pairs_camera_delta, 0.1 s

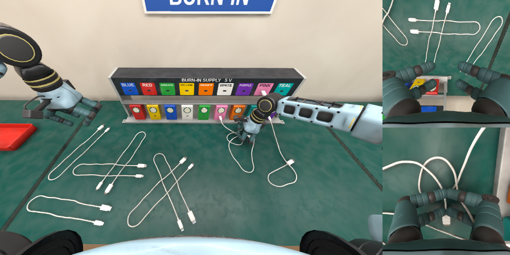R 246 46 634, -18 61 77, 11 -77 63, 0, tips 19 -4 110, 19 7 110, -19 7 109, -19 -8 108. L -345 -16 413, 0 64 77, -100 0 0, 33, tips 19 25 110, 19 -25 110, -19 -25 110, -19 25 110. Base. Head 0 50. Camera 520, 0 -64 -77

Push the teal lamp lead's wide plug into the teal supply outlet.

R: position x=+0 y=-13 z=-16 thumb thumb_x=+0 thumb_y=+5 thumb_z=-4 index index_x=+0 index_y=-6 index_z=-5 middle middle_x=+0 middle_y=-4 middle_z=-3 ring ring_x=+0 ring_y=+4 ring_z=-3 | L: position x=+0 y=+0 z=+0 grip=+1 thumb thumb_x=+0 thumb_y=+0 thumb_z=+0 index index_x=+0 index_y=+0 index_z=+0 middle middle_x=+0 middle_y=+0 middle_z=+0 ring ring_x=+0 ring_y=+0 ring_z=+0 | base forward=+0 left=+0 turn_left=+0.0 | head pan=-0.1 tilt=+0.0
